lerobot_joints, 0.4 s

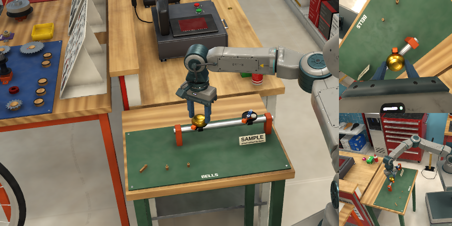R joints 29 74 85 79 107 -88 -70, 654 95 107, 0 0 -100, 88 48 0, 51. Torso joints 560. Camera -450 691 1080, 73 -32 -60, -46 -89 -8
{"j1.pos": 29.5, "j2.pos": 73.8, "j3.pos": 85.3, "j4.pos": 79.4, "j5.pos": 106.9, "j6.pos": -88.3, "j7.pos": -69.7, "grip.pos": 46, "t1.pos": 560.4}

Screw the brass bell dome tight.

{"j1.pos": 28.8, "j2.pos": 70.7, "j3.pos": 80.7, "j4.pos": 79.4, "j5.pos": 110.8, "j6.pos": -85.0, "j7.pos": -17.3, "grip.pos": 44, "t1.pos": 560.8}
